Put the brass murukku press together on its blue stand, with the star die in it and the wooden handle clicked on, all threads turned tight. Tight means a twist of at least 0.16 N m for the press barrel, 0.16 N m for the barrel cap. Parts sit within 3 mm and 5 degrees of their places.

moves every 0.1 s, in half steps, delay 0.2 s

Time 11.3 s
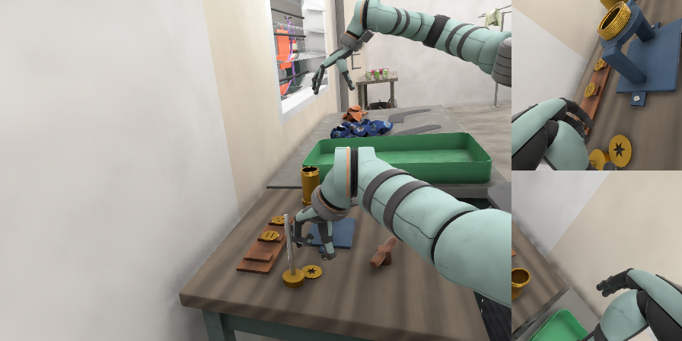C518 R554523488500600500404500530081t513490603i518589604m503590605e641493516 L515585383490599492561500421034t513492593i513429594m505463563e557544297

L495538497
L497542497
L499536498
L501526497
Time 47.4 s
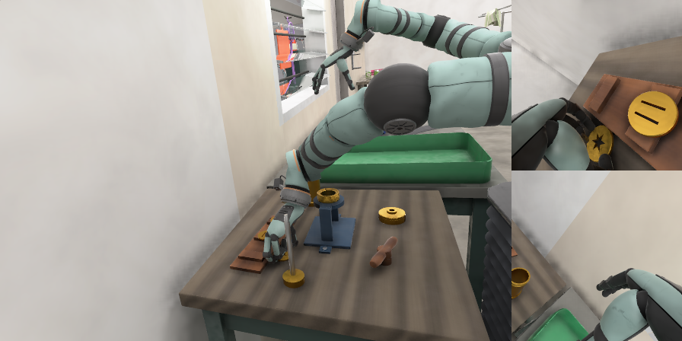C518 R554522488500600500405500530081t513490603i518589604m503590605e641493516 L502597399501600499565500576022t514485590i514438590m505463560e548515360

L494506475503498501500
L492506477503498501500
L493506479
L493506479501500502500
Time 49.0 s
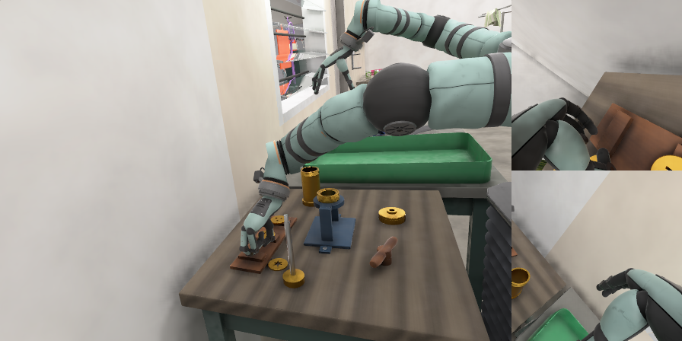C518 R554522488500600500405500530081t513490603i518589604m503590605e641493516 L490590397500600501565500576013t514479590i515444591m506463560e548515359

Lt500496500i500505500
L503496497t500496500i501505500
Li501505500
Lt500497500i501505500
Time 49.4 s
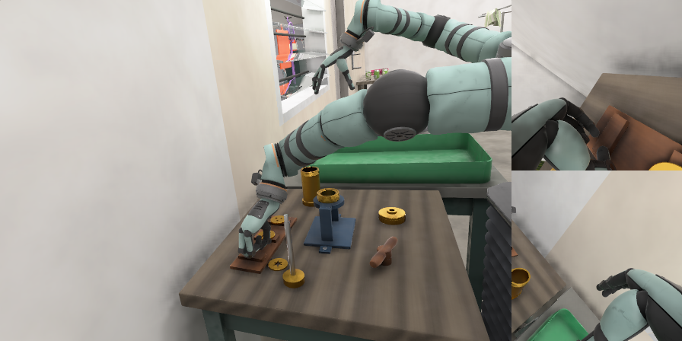C518 R554522488500600500404500530081t513490603i518589604m503590605e641493516 L489591397499600501565500576008t514476591i515448592m506463562e548517360

Lt500497500i500505500
Lt500497500i500505500
Lt500496500i500504500
Lt500496500
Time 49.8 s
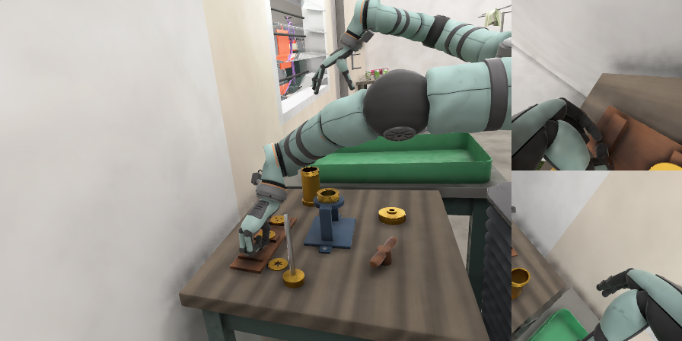C518 R554522488500600500404500530081t513490603i518589604m503590605e641493516 L489591397499600501565500576001t515472591i516454592m506463562e548517360

L503494497t500502500i499492500
L508488493500498500500t500509501i499486500
L516486490499496498500t499514500i498482499
L523490486499496498500t499517500i498481499
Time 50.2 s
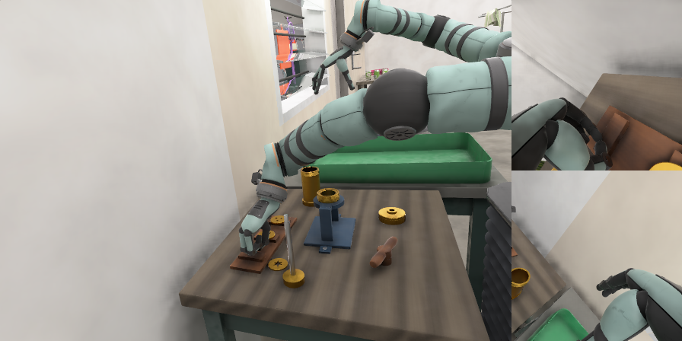C518 R554522488500600500404500530081t513490603i518589604m503590605e641493516 L489591397499600501565500576000t515470591i515453592m506463562e548517360

L526496485497494499500t498514501i498485500
L526500485497494499500t499510500
L526500485499494498500
L526502485499494498500
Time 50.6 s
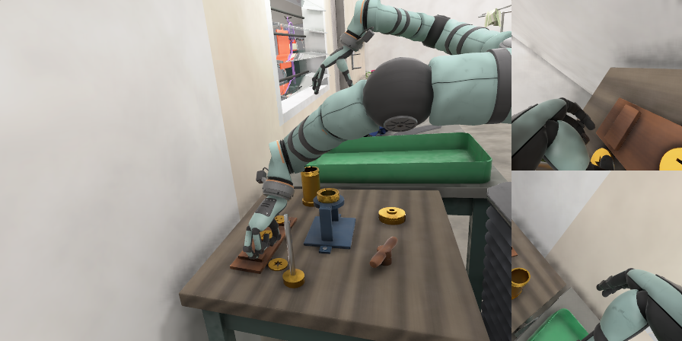C518 R554522488500600500404500530081t513490603i518589604m503590605e641493516 L494590394500600500561500579028t513488592i513432592m506463562e547513357

L523508486499494498500
L516516490499496498500
L508520493
L503518497
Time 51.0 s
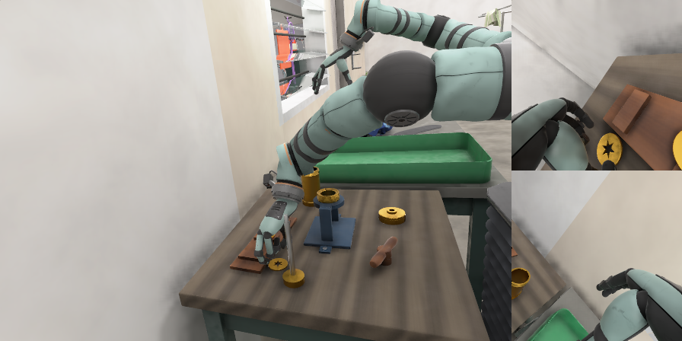C518 R554522488500600500404500530081t513490603i518589604m503590605e641493516 L499591392501600499558500581032t513491591i513430592m506463562e547511355

L501516497
L501514497
L501512497
hold
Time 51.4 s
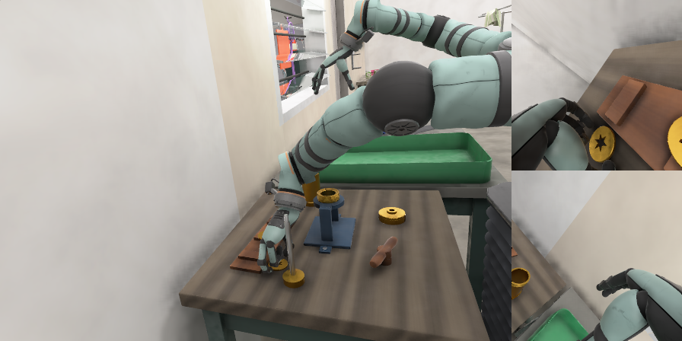C518 R554522488500600500404500530081t513490603i518589604m503590605e641493516 L499596391502600499558500581032t513491591i513430592m506463562e547514355

hold
hold
Lt500501501
Lt500497500i500504500
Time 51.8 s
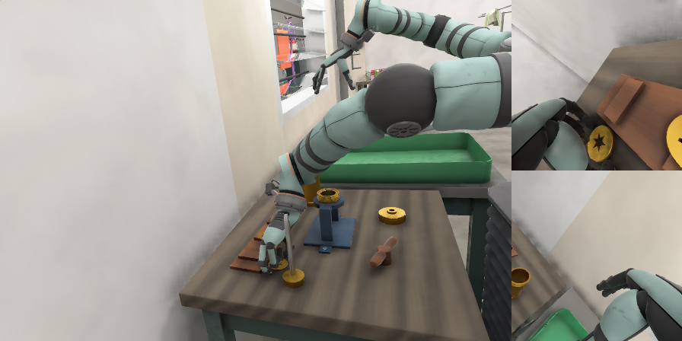C518 R554522488500600500404500530081t513490603i518589604m503590605e641493516 L499596392501600499558500582032t513491591i513430592m506463562e547515356

Lt501495500i501505500
hold
L503506495i501505500
Li501505500
L501506496t500494499i500505500
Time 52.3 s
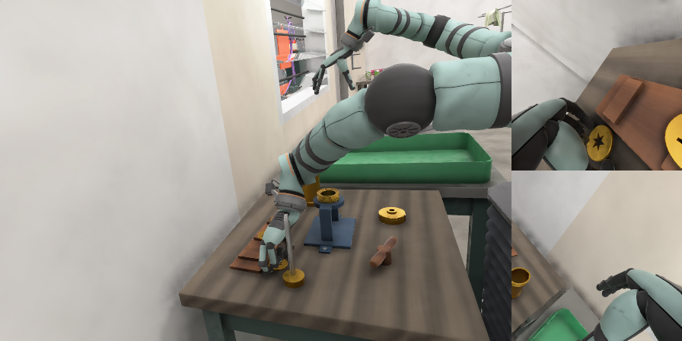C518 R554522488500600500404500530081t513490603i518589604m503590605e641493516 L499596392501600499558500582029t513490591i513433591m506463562e547515356

Li500505500
Li500505501
Lt500500501i500501500
Lt500497500i500503500m500500499
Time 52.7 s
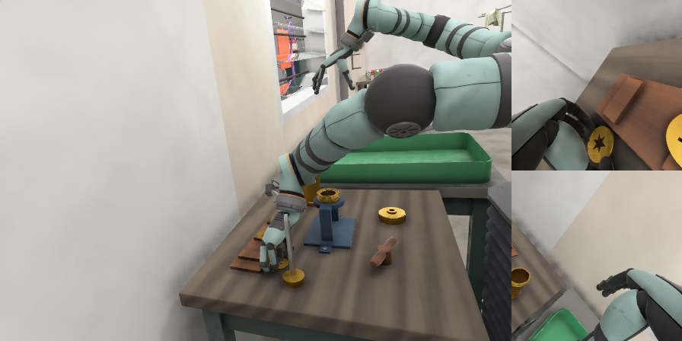C518 R554522488500600500404500530081t513490603i518589604m503590605e641493516 L499597391501600499558500582024t513487590i514438591m506463562e547515356

L504504499m500500498
L505504503m500500497
L506504504
L508504506
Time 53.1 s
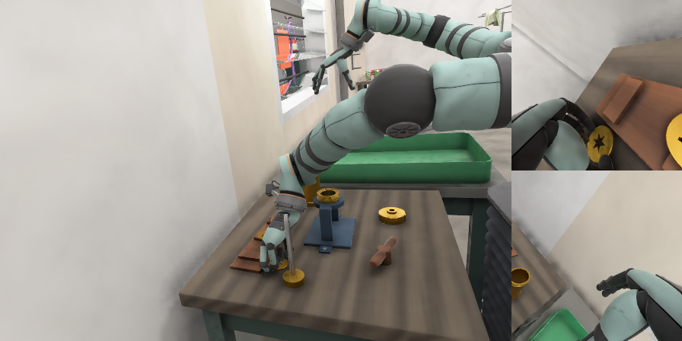C518 R554522488500600500404500530081t513490603i518589604m503590605e641493516 L499597392501600499558500582023t513485590i514438591m506463561e547515356

hold
L505504503
hold
L504504501
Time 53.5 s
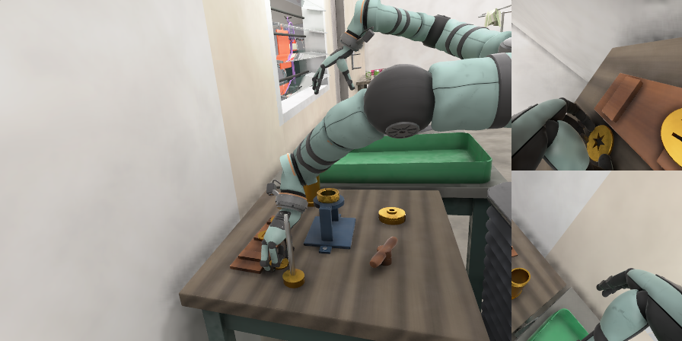C518 R554522488500600500404500530081t513490603i518589604m503590605e641493516 L500597392501600499558500582022t513485590i514437591m506463559e547515356

hold
Lm500500499
L504504499
L501502497
Lt500499500
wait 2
L501476497
L500452500
L481456506t501496499i501506498
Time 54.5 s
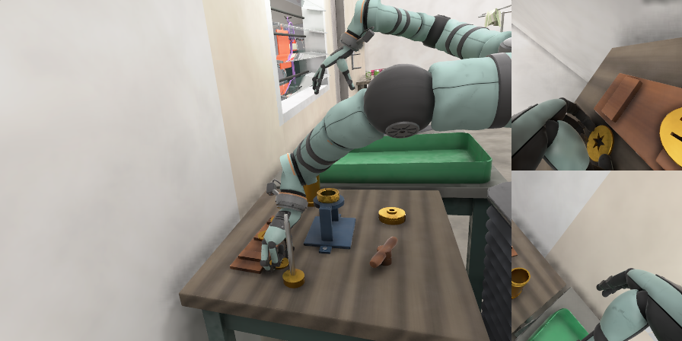C518 R554522488500600500404500530081t513490603i518589604m503590605e641493516 L500597392501600499558500582022t513485590i514437591m506463559e547515356

L465474514i501507498
L457492517t500495499m500500499
L459502516t500494499i501508498m500500498
L473510509t500493498
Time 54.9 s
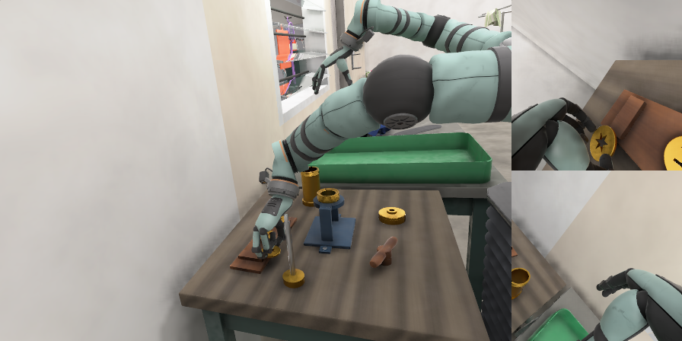C518 R554522488500600500404500530081t513490603i518589604m503590605e641493516 L495589394502600499558500582022t514485591i514439591m506463559e547513358

L490510501t500492498i501509497
L499504498
L501500497t500491497i502510496m500500499
Lt500492498i502509497m500500498
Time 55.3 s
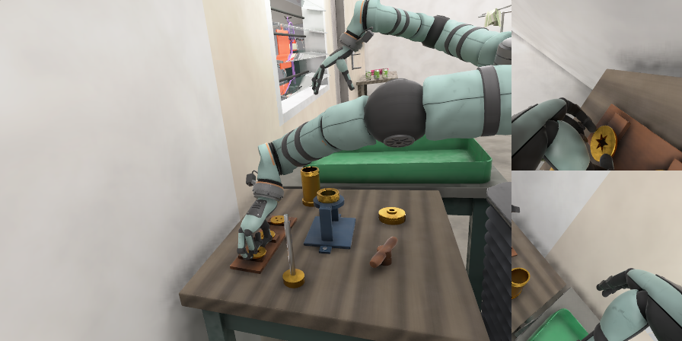C518 R554523488500600500404500530081t513490603i518589604m503590605e641493516 L489591397502600499558500582021t514485591i514439592m506463557e550521364

hold
Lt500494498i501507497
Lt500498499i500502499m500500501
Lt500501500i499500500
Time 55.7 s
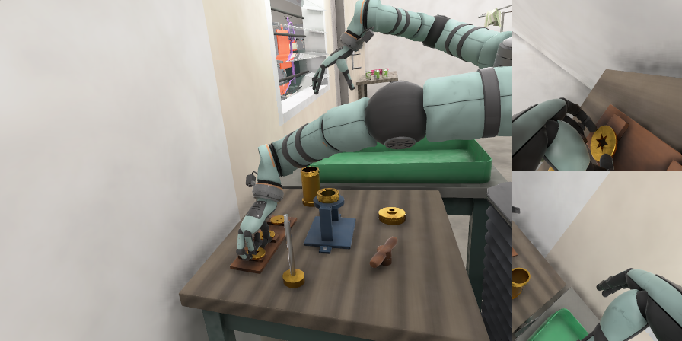C518 R554522488500600500404500530081t513490603i518589604m503590605e641493516 L489592397501600499558500581022t514485591i514439592m506463555e550521364

Lt500502500i500498500
Lt500503500i500498500
Lt499505500i499494500m500500502
Lt498505500i499493500m500500504
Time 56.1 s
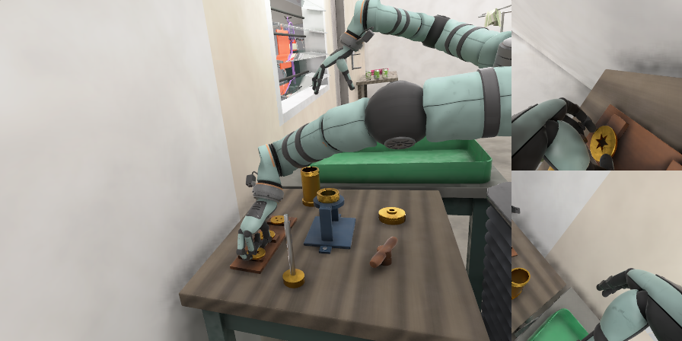C518 R554522488500600500404500530081t513490603i518589604m503590605e641493516 L489592397501600499558500581022t514485591i514439592m506463556e550521364

Lt498503500m500500505
Lt500501500
Lm500500503
L503494497
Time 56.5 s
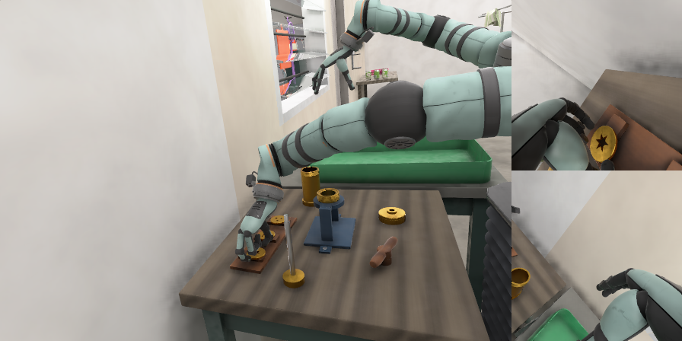C518 R554522488500600500404500530081t513490603i518589604m503590605e641493516 L489592397501600499558500581031t512491591i513432592m506463559e550521364

L503486497
L503476497
L503460497
L503448497
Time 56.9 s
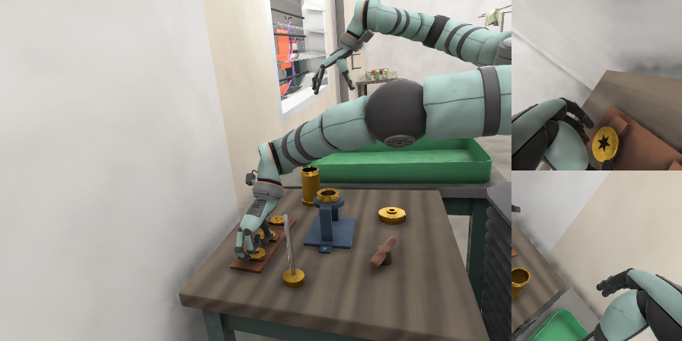C518 R554522488500600500404500530081t513490603i518589604m503590605e641493516 L489590397501600499558500581031t513491591i513431592m506463562e550521364

L503452497
L503460497
L501476497
L503490497
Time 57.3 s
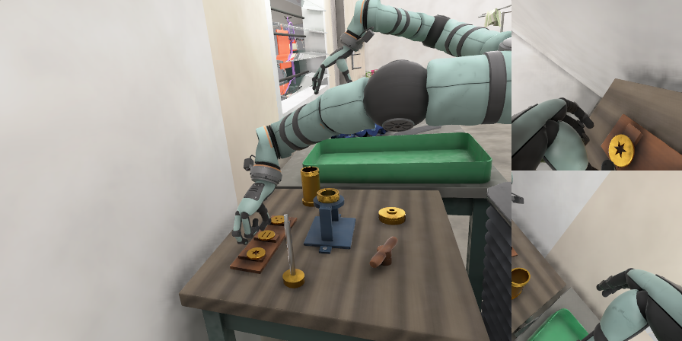C518 R554522488500600500404500530081t513490603i518589604m503590605e641493516 L489581397501600499558500581031t513491591i513431592m506463562e549514362

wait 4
Li500499501m500500501
Lt501503506i500495507m499499510
Lt501510511i502488512m498489528
Lt501516512i504485511m498463540
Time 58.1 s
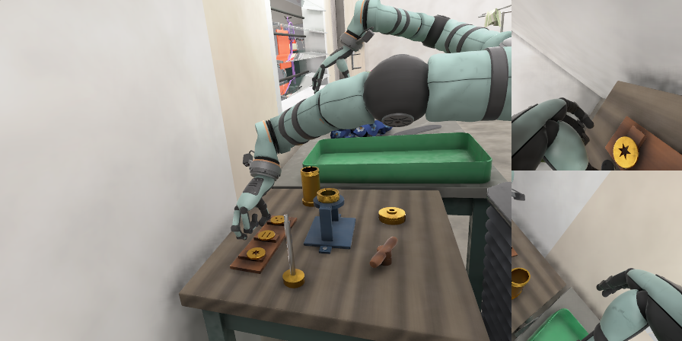C518 R554522488500600500404500530081t513490603i518589604m503590605e641493516 L489579397501600499558500581031t513491591i513431592m506463562e549513361

Lt500516507i504488506m499451533
Lt501510502i504495502m500461516
Lt499505499i502497500m500478502
Lm500489499
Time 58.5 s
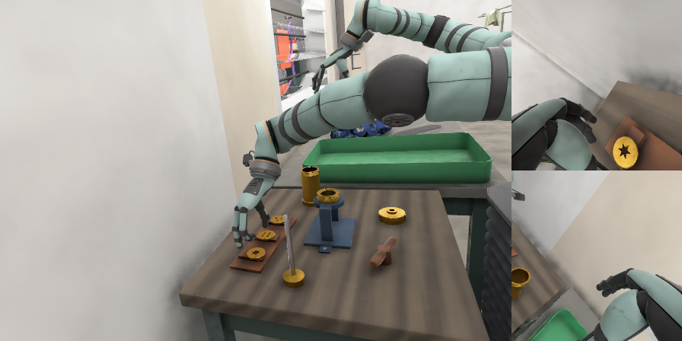C518 R554522488500600500404500530081t513490603i518589604m503590605e641493516 L489579397501600499558500581068t514505604i516414604m503435603e549513362

hold
Lm500496500
hold
hold
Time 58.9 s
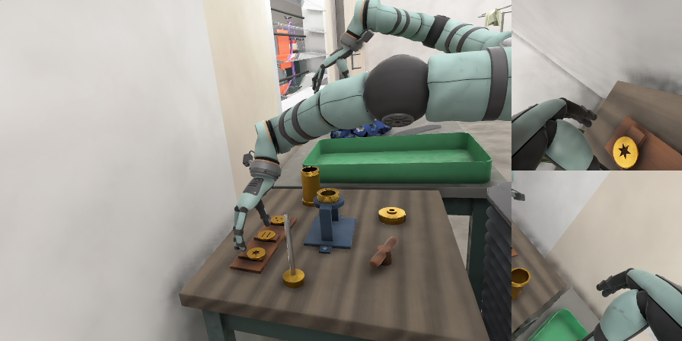C518 R554522488500600500404500530081t513490603i518589604m503590605e641493516 L489579397501600499558500581081t513510603i518411604m503411605e549513362

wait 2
L501498497500498500500t500495501i500501500m500502500
L500500500501498502500t500488501i500507501m500508500
L500500500t500484501i500512501m500513500
L500500500499498503500t500487500i500514500m500512500
L500500500499498503500t500494500i500511500m500512500
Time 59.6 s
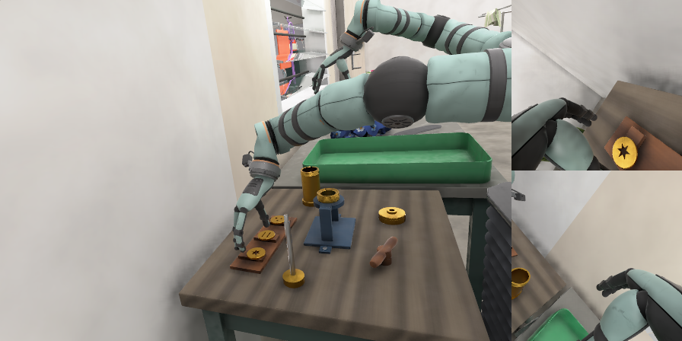C518 R554522488500600500404500530081t513490603i518589604m503590605e641493516 L489580398501600499557500582081t513506604i517413605m503412605e549513362

L501500497501498502500t500496500i500505500m500505500
Li500503500m500505500
hold
hold
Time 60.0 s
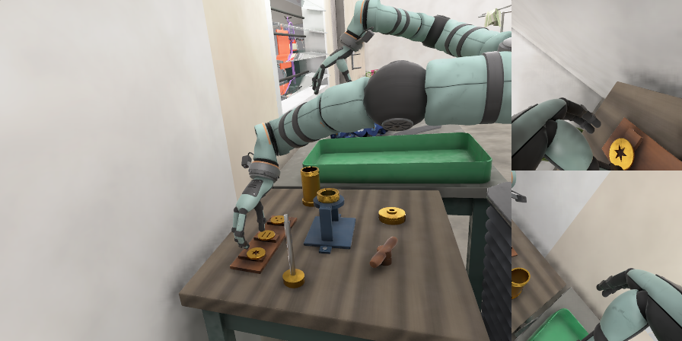C518 R554522488500600500404500530081t513490603i518589604m503590605e641493516 L488580398500600499556501583054t513494604i517428605m503427605e550515364

L503520497
L503544497
L503544497
L503530497501500502500
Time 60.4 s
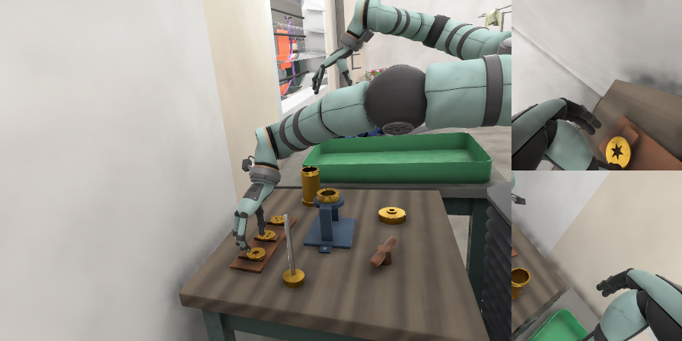C518 R554522488500600500404500530081t513490603i518589604m503590605e641493516 L488584398500600499556501583051t513492604i517429605m504429605e550516364

L503514497
L503504497
hold
hold
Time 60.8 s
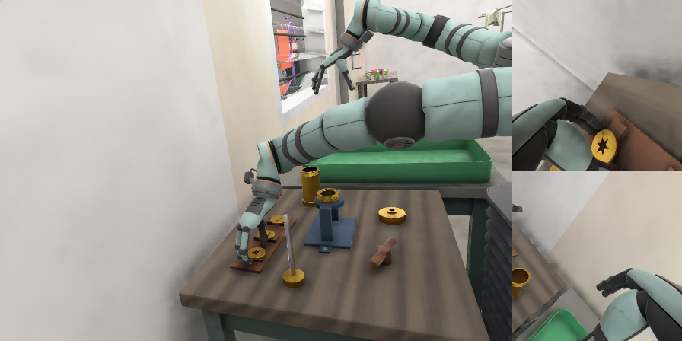C518 R554522488500600500404500530081t513490603i518589604m503590605e641493516 L488590398499600499556502583051t513492604i517429605m504429605e550522365

hold
hold
hold
L504496494
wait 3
